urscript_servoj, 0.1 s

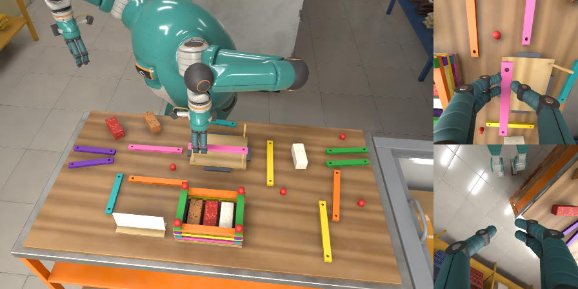R joints 146 56 -77 111 125 -94 -1, 369 -40 181, 0 0 -100, 0 100 0, 31, tips 0 -25 146, 12 23 147, -12 23 147. L joints 126 144 -79 132 -67 104 -117, 241 467 104, 1 1 -100, -70 -71 -1, 14, tips 0 16 146, 12 -14 147, -12 -14 147. Torso joints 376. Base. Camera 624 1008 839, -42 -52 -74, -78 63 0
servoj([2.5433, 0.9725, -1.3419, 1.9365, 2.1811, -1.6341, -0.0173]) # right
rq_move(193) # right
set_thumb([0.000, -0.025, 0.146]) # right
set_index([0.012, 0.023, 0.147]) # right
set_middle([-0.012, 0.023, 0.147]) # right
servoj([2.2021, 2.5177, -1.3853, 2.2977, -1.1714, 1.8084, -2.0473]) # left
rq_move(227) # left
set_thumb([0.000, 0.016, 0.146]) # left
set_index([0.012, -0.014, 0.147]) # left
set_middle([-0.012, -0.014, 0.147]) # left
set_torso([0.376])
set_base([0.000, 0.000, 0.0000])

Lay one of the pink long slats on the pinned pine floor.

servoj([2.5402, 0.9718, -1.3433, 1.9377, 2.1793, -1.6316, -0.0174]) # right
rq_move(191) # right
set_index([0.012, 0.024, 0.147]) # right
set_middle([-0.012, 0.024, 0.147]) # right
servoj([2.2174, 2.5286, -1.4435, 2.3195, -1.2080, 1.7794, -2.0491]) # left
rq_move(255) # left
set_thumb([0.000, 0.009, 0.143]) # left
set_index([0.012, -0.009, 0.145]) # left
set_middle([-0.012, -0.009, 0.145]) # left
set_torso([0.377])
set_base([0.000, 0.000, 0.0001])
